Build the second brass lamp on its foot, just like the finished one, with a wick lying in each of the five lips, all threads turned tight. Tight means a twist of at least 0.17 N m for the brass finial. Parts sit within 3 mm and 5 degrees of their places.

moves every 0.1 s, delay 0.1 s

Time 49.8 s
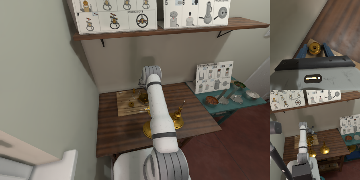C545 R547699453547577544568500427054e525586364

hold
R500500500
hold
hold
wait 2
R500492499
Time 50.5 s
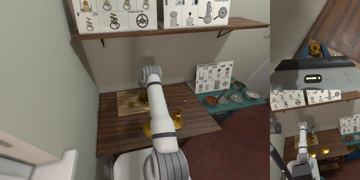C545 R547699454547577544568500427040e525586364

R501482497500502500500
R506470489500505500500
R510462478500508499500
R515456469500511500500
R518454462500513500500
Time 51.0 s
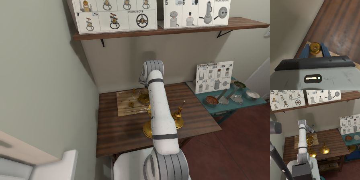C545 R550686447551577540562500421040e525576361

R520455458500515500500
R521456456500515499500
R521458455499516499500
R521459453499516500500
R522461452500517500500
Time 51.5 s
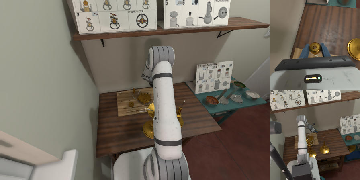C545 R560666427558577527542500409040e529553348

R523462451500517499500
R523464450500517499500
R522465449499517500500
R523467448499517500500
R523469447500517500500
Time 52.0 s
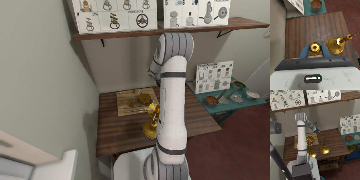C545 R572645399564577507510500401040e533536331

R524472446500517500500
R524475445499516499500
R523479446499515499500
R521484450500514500500
R517491462500512500500
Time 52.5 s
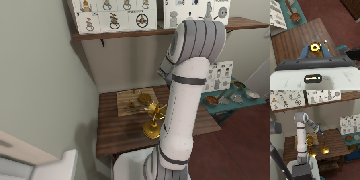C545 R585632371563577488482500402040e538524312

R511498475499509500500
R505501488499505499500
hold
R500499498
hold
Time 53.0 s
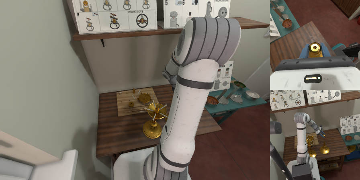C545 R589632362562576481471500404040e540522307

hold
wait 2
R501503499
R501507499
R501508499
R500507500
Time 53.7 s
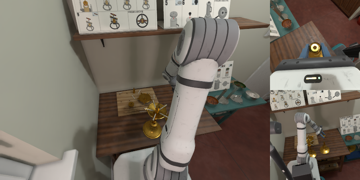C545 R589634361562576481471500404040e540522308

R500510500
R500517500
R500530500
R499540500
R499538500
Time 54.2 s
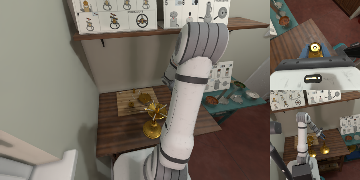C545 R590645361562576481471500404040e542525314

R500529500
R500515499
R500506499500500501514
hold
R500500500
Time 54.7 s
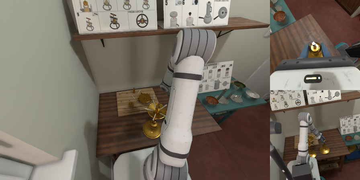C545 R590656361561577481471499404043e544531324

hold
hold
hold
R490493503
R480487506
R473483509501498500500
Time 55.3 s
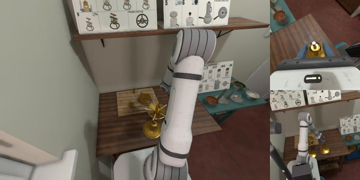C545 R588655362561577481471499404054e543531324

R472482512501495501500
R469482524501486505500
R464483536501477508514
R457487545500470510500
R451493548499466512500
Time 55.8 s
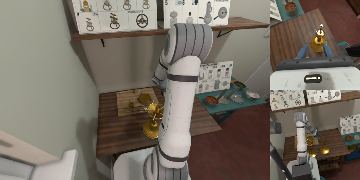C545 R572646373559581494491500400054e535526317

R447501546497463513500
R444507541496461513500
R444514535495462512500
R445520529494463511500
R448524523492465510500
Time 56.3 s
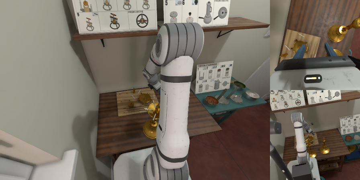C545 R544646395534592521554499416068e529527317

R450527517492467509500
R451531512491467507500
R451535508490467506500
R451540505489467505500
R451545501489466504500
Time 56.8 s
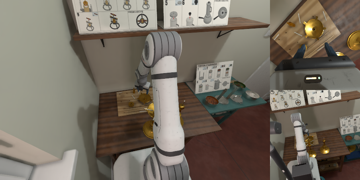C545 R517661404508598518593499463068e522536330

R454549497489468502500
R459548495490471501500
R472539495493478500500
R484527496495485500500
R494514497497492500500
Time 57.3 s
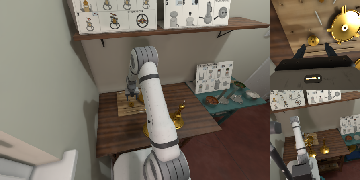C545 R495685403500600502599499516068e511553345

hold
R500501500
hold
hold
hold
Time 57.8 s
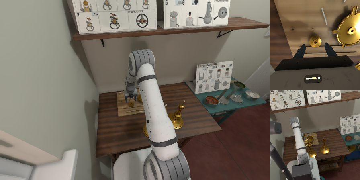C545 R493688402500600500597500523068e509556347

R500511499
R501522499
R501528499
R501526499501500501500
R501517499
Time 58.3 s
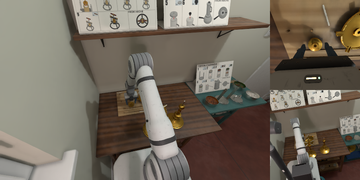C545 R493697402500600500597500523068e508561350

R501507499
hold
hold
R500500500500500500473
hold
hold
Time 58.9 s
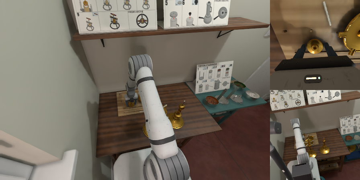C545 R494701402500600500597500523068e508564352

hold
hold
hold
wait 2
R501492500
R503483500
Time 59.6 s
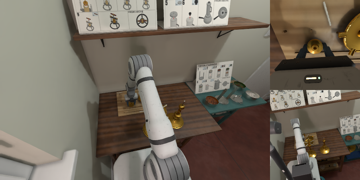C545 R494701402500600500597500523055e508564352

R513474502
R524469503
R537465503
R545462501
R548461498
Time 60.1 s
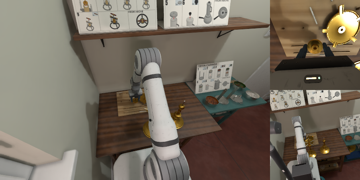C545 R506686403499600500597501523055e516555347

R548462495
R548464491
R549464488
R548464485
R547464482
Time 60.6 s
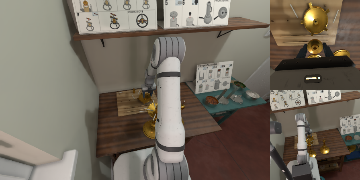C545 R532666399499600501597501523055e531540336

R546465479
R546466476
R544467473
R543467471
R541468468
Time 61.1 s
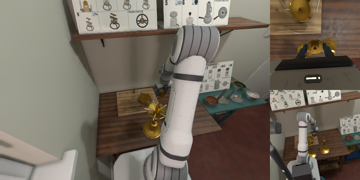C545 R556649386499600501597501523055e542529320

R540469466
R538471465
R535475466
R527483473
R518490483
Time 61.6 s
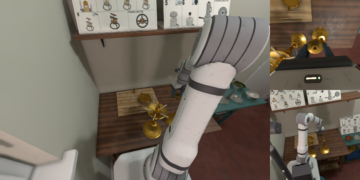C545 R576634369500600501597500523055e546520301

R509495492
R503498497
hold
R500499500
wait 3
R508499496
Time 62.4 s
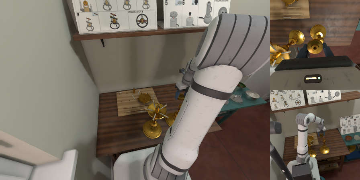C545 R579632365500600500597500523055e546519297

R517500493
R519501493
R515503495
R509505497
R504507498
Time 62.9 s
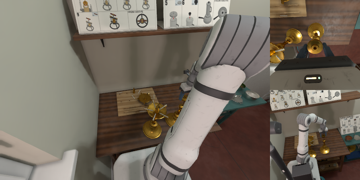C545 R586633363500600500597500523055e549519297

R501507499
R500507500
R500512500
R500518500
R500524500
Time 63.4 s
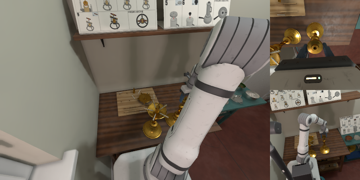C545 R587638362500600500597500523055e551521300

R500525500
R500517500
R500507500500500500513
R500501500
hold
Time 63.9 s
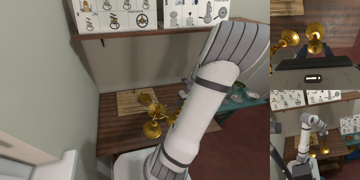C545 R587648362500600500597500523056e554523305

hold
hold
hold
R500489499
R500477499
R500468500
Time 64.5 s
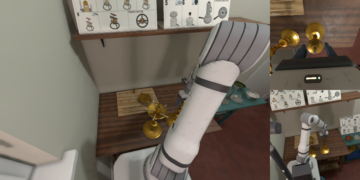C545 R587647362500600500597500523068e554523304

R499467501
R493474507
R484484515500500500465
R472496527
R463506535
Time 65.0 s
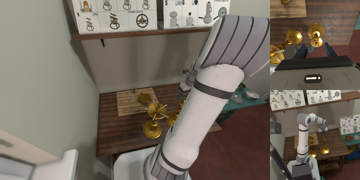C545 R584633365500600500597500523068e548520299

R458516539
R457522540
R458526539
R459530538
R461533537
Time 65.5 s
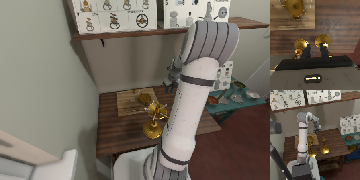C545 R563641385500600500597500523033e544525314

R462535536
R463538535
R464540534
R466543533
R467545531
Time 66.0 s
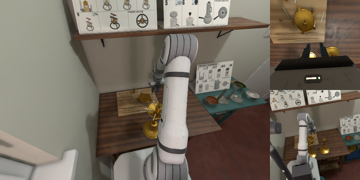C545 R542660404500600500597500523033e537539335

R470546528
R474544524
R482535517
R491525510
R496513504
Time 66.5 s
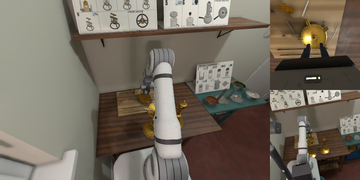C545 R528682417500600500597500523033e530558351

R499505501
hold
hold
hold
R500511500
R500523501
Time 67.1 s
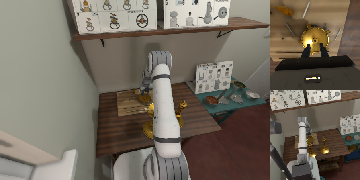C545 R527686419500600500597500523033e529561353

R500529501
R500527501
R500517500
R500507500
hold
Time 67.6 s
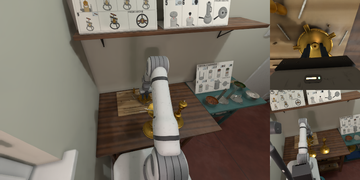C545 R527698419500600500597500523033e529569358

hold
R500502500500500500478
hold
hold
hold
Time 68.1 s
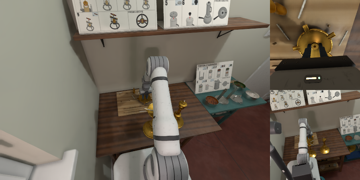C545 R527698419500600501597500523027e529569358

hold
hold
R500493500
R501482499499499500500
R508466494500497500500
R515455485500496500500
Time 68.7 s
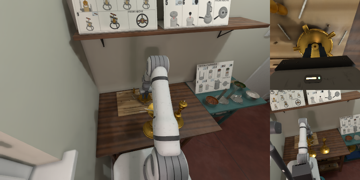C545 R527695419500600500597500523025e529567356

R521449479500495500500
R525448476500494500500
R528449474500494500500
R530450472500494500500
R530451471499493500500
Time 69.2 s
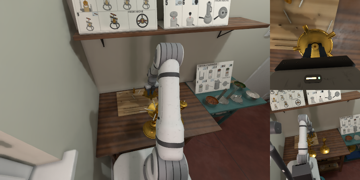C545 R538671408500600501595500532025e536546342

R531452470499493500500
R532454469500493500500
R534455468500493500500
R535457467500494500500
R536460466499494500500
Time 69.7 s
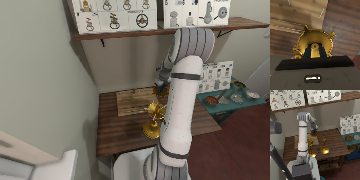C545 R555647393500600501590500544025e542529321

R536465466499494500500
R535471467500495499500
R528481473500497499500
R520490481499498500500
R511496491
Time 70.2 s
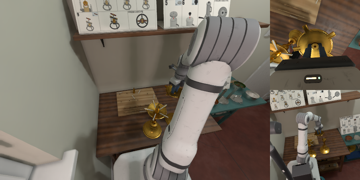C545 R572631376500600501585500552025e545521303

R504498497
hold
R500498499
hold
hold
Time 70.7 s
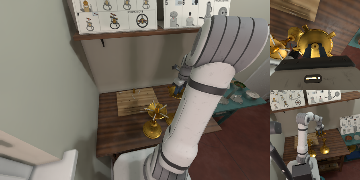C545 R575630373500600500585500553025e546520301

hold
R507498493501501500500
R514498486501502500500
R519498481500502500500
R520499481500502500500
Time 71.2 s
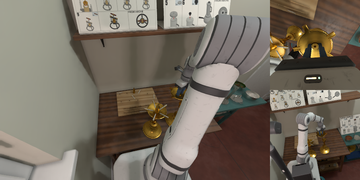C545 R579630370499600501586500551025e546520299

R517500484
R514501487
R509503491499500499500
R505505495
R502505498
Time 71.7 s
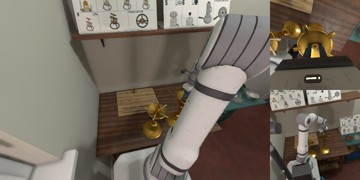C545 R586631363500600500587500550025e548519296

R501505499
R500505499
R500507500
R500511500
R500515500
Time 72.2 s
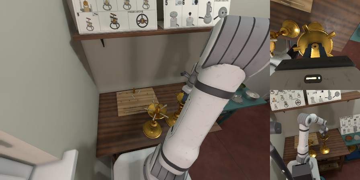C545 R587636362500600500587500550025e550520298

R500511500
R500504500
R500499500
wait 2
R500500500500500500510
R500500500500500500508
hold
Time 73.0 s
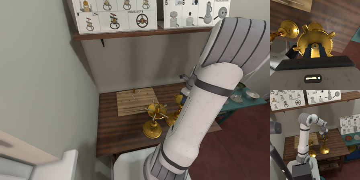C545 R587640362500600500587500550025e551521301

R500500500
hold
hold
R500495500
R500485500
R497478500
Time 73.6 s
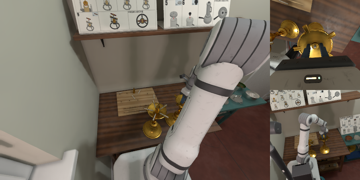C545 R587639362500600500587500550033e551521300

R491478502
R479483508
R463489515
R450495521500500500506
R445501526
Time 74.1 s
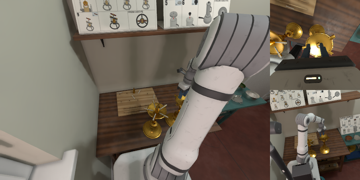C545 R578630366500600500587500550033e545519296

R445507530500501500500
R446511533500502501500
R448514534500503501500
R450517536501504501500
R452520539501505500500
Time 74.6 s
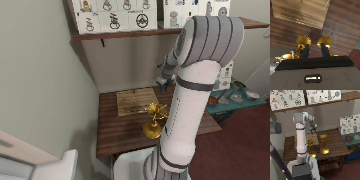C545 R550633382501600499588500547039e538521306

R455523541501505500500
R457525541500505501500
R460527542500505501500
R462530543501505501500
R464533544501505500500
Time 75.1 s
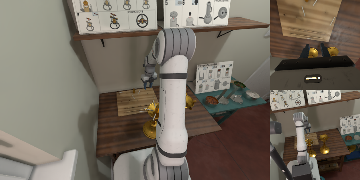C545 R526645403500600499592500539039e529533327

R467534544501506500500
R469536544501506500500
R472539544501505501500
R475542544501505501500
R479545541500505500500
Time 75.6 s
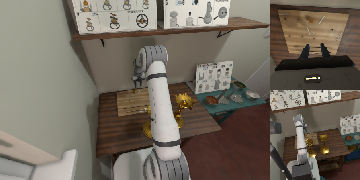C545 R508663426500600500595500530039e520554348

R483547537501504500500
R489543528501504500500
R494533516
R498520507501501501500
R500509503
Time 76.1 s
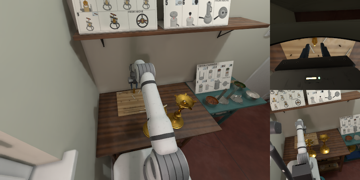C545 R500684441501600499597500523039e515581361

R501503501
hold
hold
hold
R500511500
